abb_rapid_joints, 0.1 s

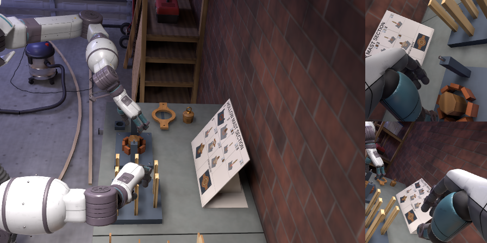R joints 98 71 -77 74 149 -67 -74, 737 -476 345, 21 46 -87, 37 78 50, 26, tips 21 35 153, 30 81 155, 6 81 154. L joints 99 47 -94 121 41 -68 44, 663 96 157, 19 25 -95, -83 56 -2, 61, tips 21 -17 153, 30 -98 155, 5 -98 155. Torso joints 521. Base. Camera 821 -1391 1273, 3 81 -59, 100 2 8
T_ROB_R: MoveAbsJ [98.2,71.5,-76.9,73.8,149.1,-67.0,-74.5], vmax, fine, tool0;
T_ROB_R: g_MoveTo 26.1;
T_ROB_R: Set_thumb [21.3,34.7,153.0];
T_ROB_R: Set_index [29.6,81.4,154.7];
T_ROB_R: Set_middle [6.0,81.0,154.0];
T_ROB_L: MoveAbsJ [98.9,47.1,-93.7,121.3,41.0,-68.0,44.4], vmax, fine, tool0;
T_ROB_L: g_MoveTo 61.0;
T_ROB_L: Set_thumb [21.3,-17.0,153.2];
T_ROB_L: Set_index [30.5,-98.4,154.7];
T_ROB_L: Set_middle [5.4,-98.4,154.5];
Set_torso [520.8];
Set_base [0.0,0.0,0.0];

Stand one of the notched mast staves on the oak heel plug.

T_ROB_R: MoveAbsJ [98.1,71.3,-77.0,73.5,149.2,-67.1,-74.6], vmax, fine, tool0;
T_ROB_R: Set_thumb [21.8,34.9,152.8];
T_ROB_R: Set_index [29.6,81.6,154.7];
T_ROB_R: Set_middle [6.0,80.6,154.2];
T_ROB_L: MoveAbsJ [100.9,45.3,-89.2,119.5,49.7,-71.0,50.0], vmax, fine, tool0;
T_ROB_L: g_MoveTo 61.2;
T_ROB_L: Set_thumb [21.4,-17.3,153.2];
T_ROB_L: Set_index [29.5,-98.3,154.7];
Set_base [-0.1,-0.1,0.0];
